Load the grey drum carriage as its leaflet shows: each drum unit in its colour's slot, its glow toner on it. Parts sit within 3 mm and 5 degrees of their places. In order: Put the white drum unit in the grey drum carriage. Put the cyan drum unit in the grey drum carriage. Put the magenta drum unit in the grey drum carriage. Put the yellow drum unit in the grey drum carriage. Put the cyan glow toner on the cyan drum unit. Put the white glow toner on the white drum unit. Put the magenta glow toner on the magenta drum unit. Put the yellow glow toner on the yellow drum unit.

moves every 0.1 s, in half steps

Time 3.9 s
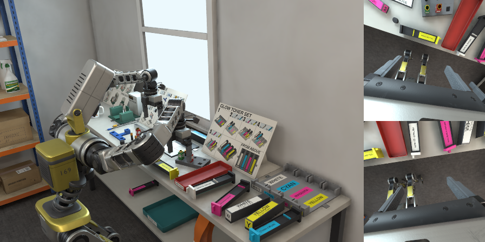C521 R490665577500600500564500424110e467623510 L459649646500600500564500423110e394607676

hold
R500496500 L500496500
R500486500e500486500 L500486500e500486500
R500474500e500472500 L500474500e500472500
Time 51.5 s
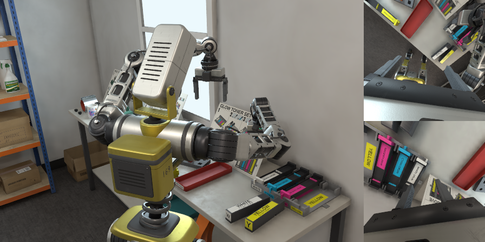C521 R579680613501600500402500521055e579641543 L525611594500600500590500457110e454569594

hold
hold
B500500503
B500500510
B500500520
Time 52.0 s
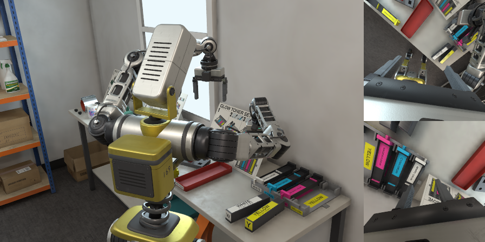C521 R578680615500600500402500520055e578641544 L524611594500600500591500458110e453569594

B500500531
R498500501 L498500501 B500500541
B500500550
R499500503 L498500501 B500500559
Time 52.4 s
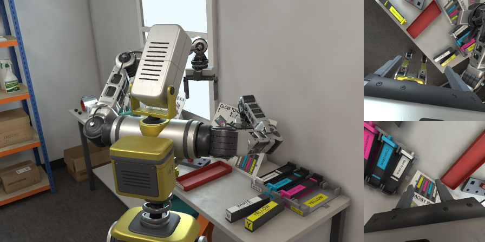C521 R565680626500600500400500509055e573641556 L514611600500600500595500469110e443569591

B500500566
R496498501 L498500501 B500500571
L498500501 B500500576
B500500579
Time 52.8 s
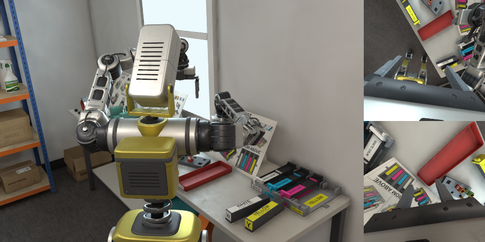C521 R542680642500600500400500491055e561641577 L496611606500600500599500486110e426569584

R500500500 B500500580
B500500580
B500500579
B500500576
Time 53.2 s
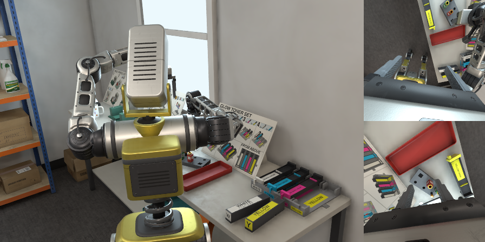C521 R504680656500600500407500465055e542641597 L469611610500600500599500513110e409569571

B500500572
B500500566
B500500559
B500500550
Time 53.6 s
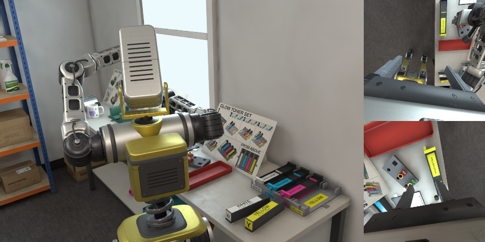C521 R474680660500600501415501447055e523641609 L449611607500600500594500533110e398569558

R503500501 B500500541
L503500501 B500500532
B500500522
R502500499 B500500510
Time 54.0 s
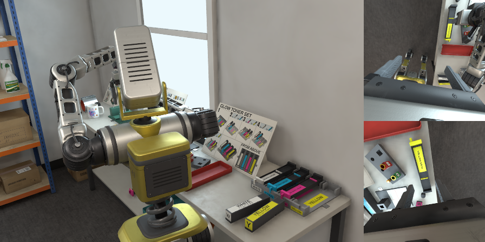C521 R459680660500600501421501438055e513641614 L440611605500600500591500542110e394569551

R504500499 L502500499
hold
hold
R498500501
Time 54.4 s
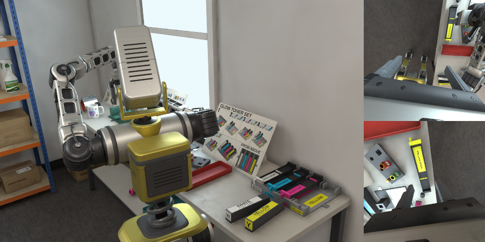C521 R459680660500600501421500438055e513641614 L440611605500600500591500542110e394569550

hold
hold
R505520502
R510542505500502500500
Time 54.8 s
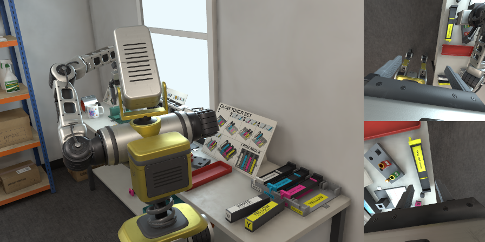C521 R459682660500600501421500438055e513642614 L440611605500600500591500542110e394569550

R513568508
R511582509500502500500
R506582504
R503572501
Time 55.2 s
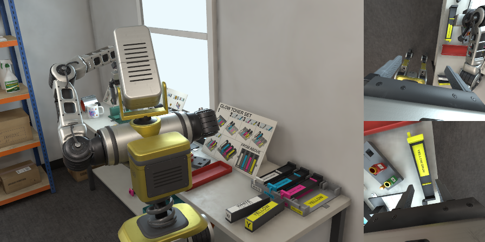C521 R461698661500600500421500439055e514647612 L440611605500600500591500542110e394569550

R500556500
R500538500
R500520500
hold
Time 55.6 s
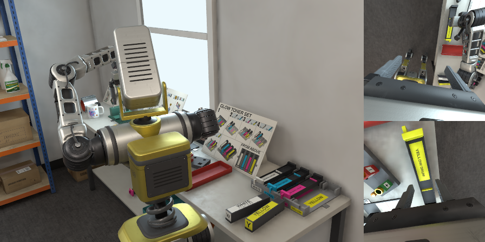C521 R461707661500600500421500439055e513650610 L440611605500600500591500542110e394569550

hold
hold
R500518500
R500538500
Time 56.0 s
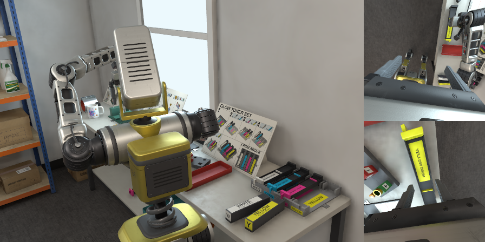C521 R462709661500600500421500439055e513651610 L440611605500600500591500542110e394569550

R499552498
R500554500
R502546499
R500534500
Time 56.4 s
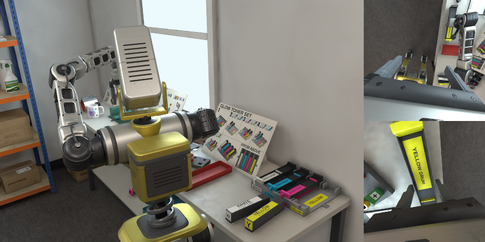C521 R462719661500600500421500439055e510653608 L440611605500600500591500542110e394569550

R500520500
R500510500
hold
hold
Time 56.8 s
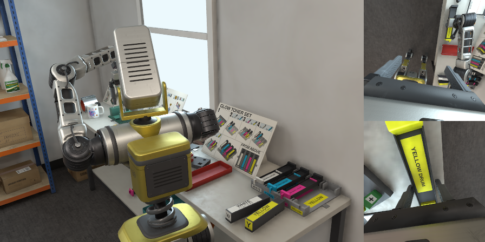C521 R462721661500600500421500439055e509654608 L440611605500600500591500542110e394569550

R500500500500500500460
R500500500500500500460
R500500500500500500460
R500500500500500500490
R500500500500500500490
R500500500500500500490
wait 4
R500470500
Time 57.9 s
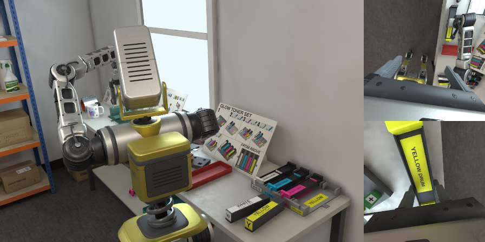C521 R461721661500600500421500439046e509654608 L440611605500600500591500542110e394569550

R500438500
R499402503
R504382499498502501500e524472515
R529384486498508501500e548478511
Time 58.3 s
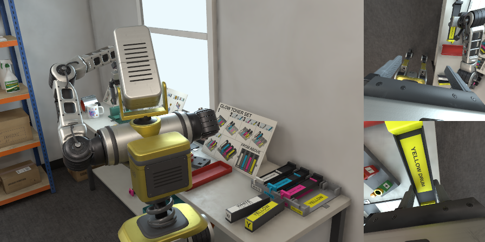C521 R462703661500600500420500440046e514650611 L440611605500600500591500542110e394569550

R560406471500516500500
R591446456500524500500
R610480445497530499500
R617498441497532499500
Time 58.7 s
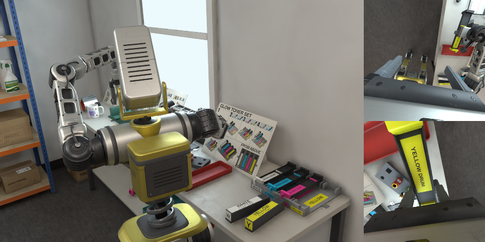C521 R476691654500600501413500451046e535649608 L440611605500600500591500542110e394569550

R617498441499532498500
R619498440500532500500
R619498440498532501500
R620498442498532501500
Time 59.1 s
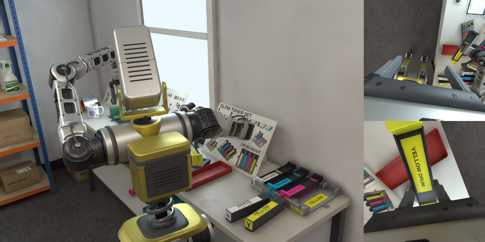C521 R504691640500600501403500475046e561646595 L440611605500600500591500542110e394569550

R618498443497532499500
R612498445499530498500
R603496448500528500500
R601496449500526500500
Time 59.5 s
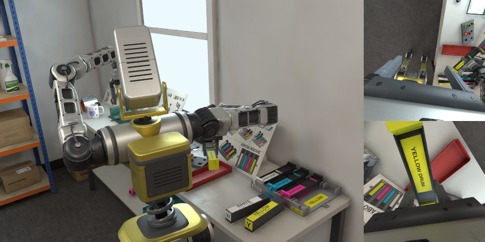C521 R527691628500600501400500497046e580621580 L440611605500600500591500542110e394569550

R603496448500528500500e511332446
R609496448500530500500e494362445
R615494446500532500500e489392443
R618496443499530498500
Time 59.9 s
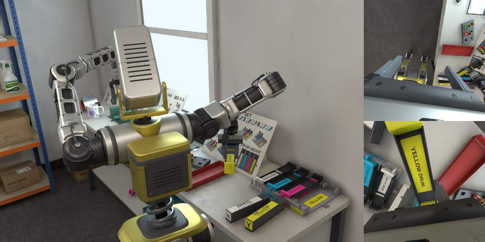C521 R550691616499600500402499519046e580590569 L440611605500600500591500542110e394569550

R618496443499530498500
R618496443499532498500
R618496443500532500500
R618498443500530500500
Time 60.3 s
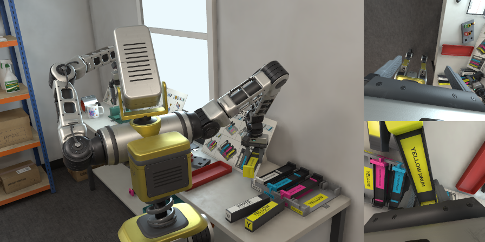C521 R575691603500600500409499541046e579580557 L440611605500600500591500542110e394569550

R617498441499530498500
R617496441499532498500
R615496441499532498500e514518453
R615498441499530498500
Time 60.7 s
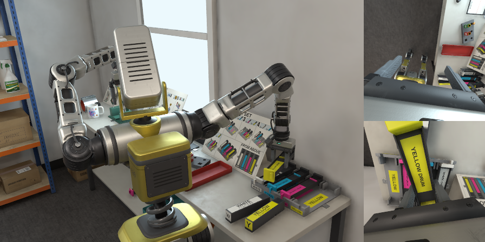C521 R597690592500600501419499559046e581581546 L440611605500600500591500542110e394569550

R615498441500530500500
R615502441500530500500
R613510442497530499500
R592532454498524501500
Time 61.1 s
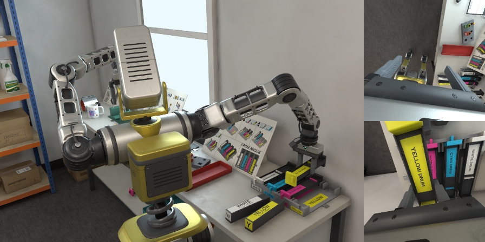C521 R621691579499600500434499576046e584589541 L440611605500600500591500542110e394569550

R558564472496516501500
R527576486496508501500
R509562497496502501500
R500536500
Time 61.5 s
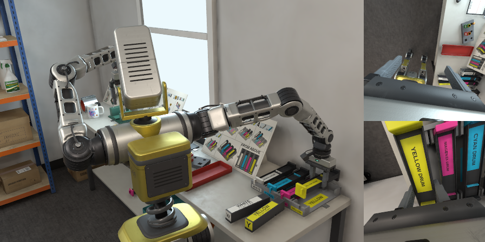C521 R632706573497600498443500582046e588602545 L440611605500600500591500542110e394569550

R498514501
hold
hold
R497506499501500502500
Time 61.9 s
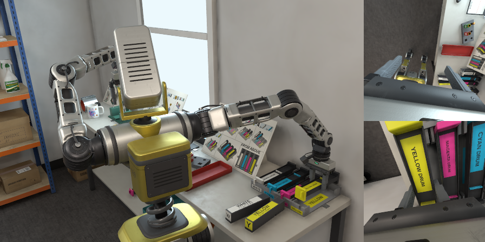C521 R632708573497600498443500582046e589604546 L440611605500600500591500542110e394569550

R497512497
R497516497
R499514498
R503510501
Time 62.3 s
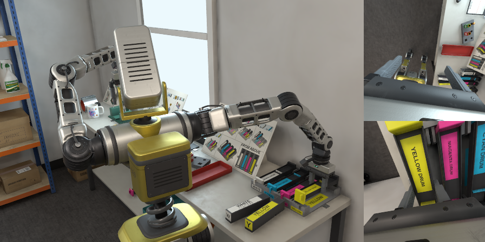C521 R632711573496600498443500582046e589606547 L440611605500600500591500542110e394569550

R506506504
R503510503
R502516499501500497500
R499522498502500495500e502512493
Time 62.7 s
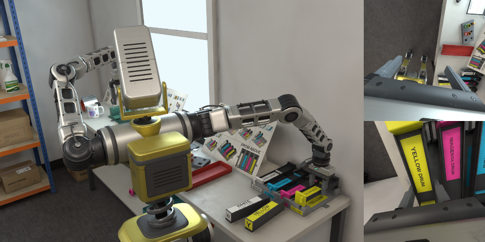C521 R632714574498600499442500581046e589609548 L440611605500600500591500542110e394569550

R499524496
R499522496501502497500
R499520498
R499516498501502497500
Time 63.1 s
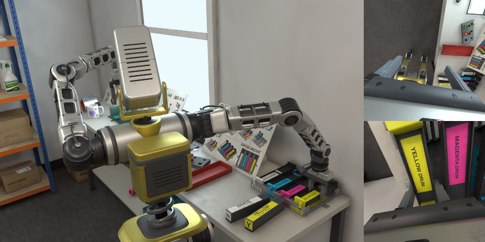C521 R632719573500600500442500582046e590612547 L440611605500600500591500542110e394569550

R501512497
R501506497
hold
hold
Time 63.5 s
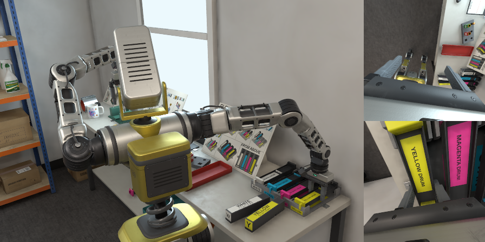C521 R632721573500600500442500582046e590613548 L440611605500600500591500542110e394569550

R501502497500502500513
hold
hold
hold
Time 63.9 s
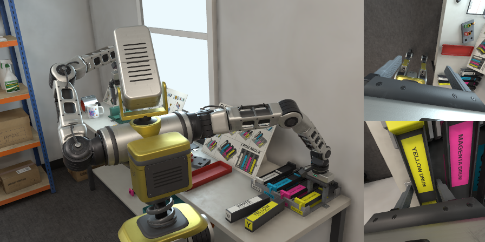C521 R632721573500600500443500582059e590613548 L440611605500600500591500542110e394569550

R498486501
R498462501
R499430498500498500500
R498404501
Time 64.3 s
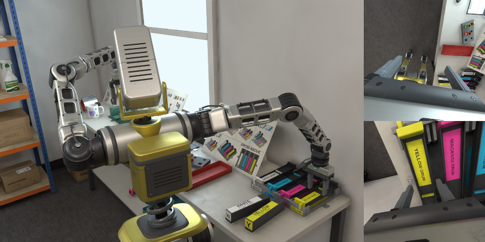C521 R632710573500600500442500582059e589607546 L440611605500600500591500542110e394569550

R498388501500494500500
R499380503500484500500
R499378503501474502500e478436459
R498380501501464502500e477446457
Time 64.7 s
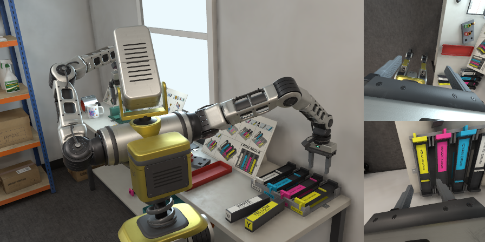C521 R632685573500600500432500573059e585590538 L440611605500600500591500542110e394569550

R497380499501458502500e474450462
R499380498498454501500e474456469
R498380505498452501500
R496382512501448502500
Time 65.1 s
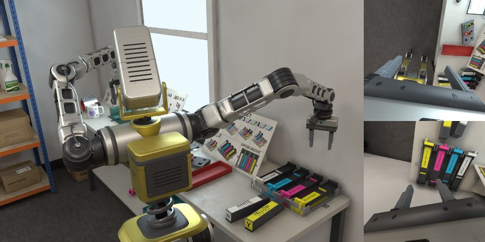C521 R632659574501600500411501546059e579580532 L440611605500600500591500542110e394569550

R488398532501442502492
R478426560501436502500
R469458589499432503493
R464484605498434501500
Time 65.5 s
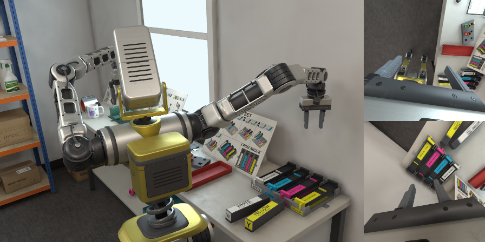C521 R627645588500600500400500500047e578577535 L440611605500600500591500542110e394569550

R464498605500438500500
R467502596503446501500
R473502577501456502500
R481502555500468500500
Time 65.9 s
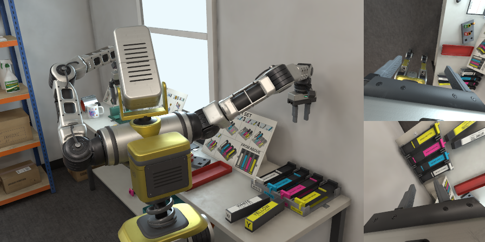C521 R621645607500600500407500463047e580581547 L440611605500600500591500542110e394569550

R488500534502480499500
R494500515
hold
hold
R500500500
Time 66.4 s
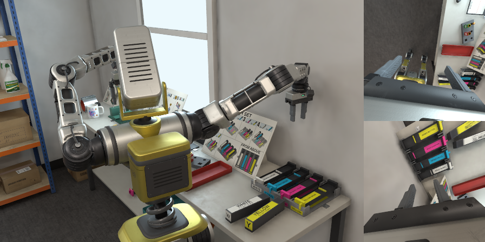C521 R619645610500600500409500458047e581582550 L440611605500600500591500542110e394569550

B500500505
B500500518
R498500501 B500500536
R497500503 B500500551
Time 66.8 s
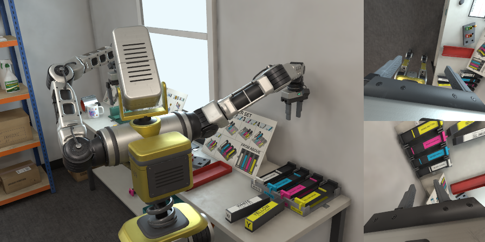C521 R614645618500600501412500453047e578582555 L435611603500600500588500547110e392569546

L496500499 B500500559
L497500499 B500500560
R500500500 B500500553
B500500538
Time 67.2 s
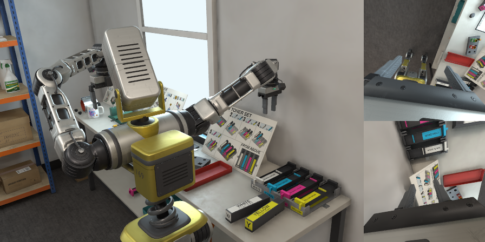C521 R593645641500600500421500439047e569582573 L419611595500600500579500561110e386569532

R502500499 B500500519
L503500501 B502500505
R505500496 B508500499
R502500499 L501500502 B517500498
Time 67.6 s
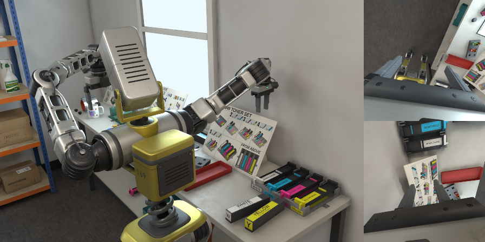C521 R588645646500600501423500436047e566582577 L416611594500600500577500564110e385569530

B525500498
B532500498
B539500497
B546500497
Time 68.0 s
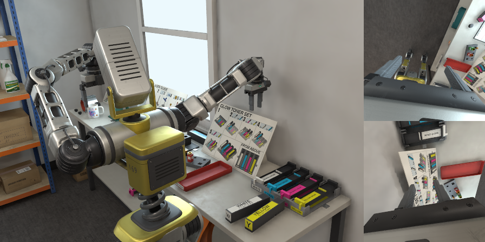C521 R581645655500600501422500437047e558582587 L408611605500600500577500564110e377569541

B552500496
B557500496
B562500496
B565499496
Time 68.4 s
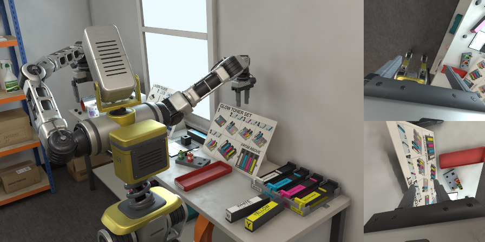C521 R569645670500600501422500438047e544582604 L396611622500600500578500563110e362569561

B568499495
B571500495
B572500495
B572500495
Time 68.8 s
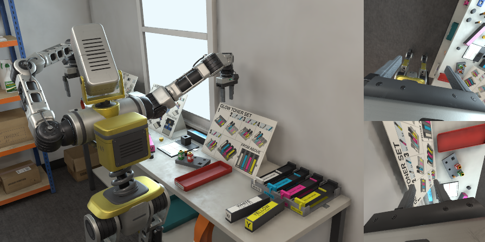C521 R553645691500600501421500439047e526582626 L378611646500600500579500562110e344569586

B572499495
L502500499 B571499495
B569500495
B565500495
